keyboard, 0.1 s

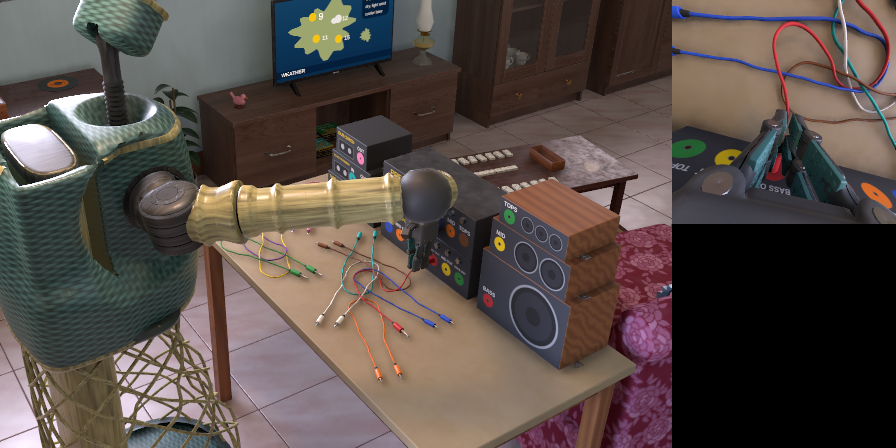R 239 1292 1933, -2 100 -2, -55 0 84, 7. Base. Camera 1350, 1 52 86, 100 -1 0

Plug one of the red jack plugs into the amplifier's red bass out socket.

> a3 s2 x1
